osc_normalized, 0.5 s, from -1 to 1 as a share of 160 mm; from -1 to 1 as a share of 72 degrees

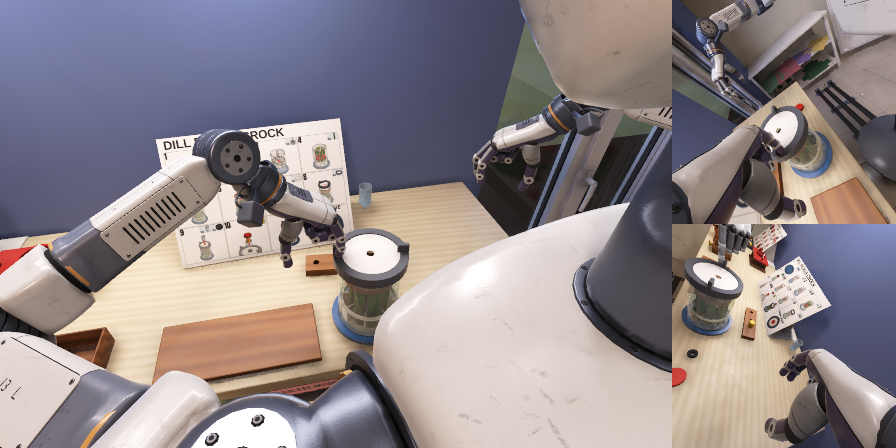R 454 -341 216, 0 0 -100, 73 69 0, 62, tips 14 8 124, 23 85 126, 6 85 125, -10 40 66, -22 39 60. L 425 74 197, 0 0 -100, 13 99 0, 50, tips 15 -1 124, 15 -89 126, 7 -43 74, -10 -40 66, -22 -39 59. Base. Camera 2 203 621, 72 -29 -63, -39 -92 -2

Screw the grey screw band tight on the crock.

[0.000, 0.000, 0.000, 0.000, 0.000, 0.000, -0.29, 0.000, 0.000, 0.000, 0.000, 0.000, 0.000, 0.000, 0.000, 0.000, 0.000, 0.000, 0.000, 0.000, 0.000, 0.000, -0.082, -0.435, 0.112, 0.000, 0.000, 0.003, -0.47, 0.000, 0.031, -0.003, 0.011, -0.051, -0.006, 0.000, 0.000, 0.000, 0.000, 0.000, 0.000, 0.000, 0.000, 0.000, 0.000, 0.000, 0.000]
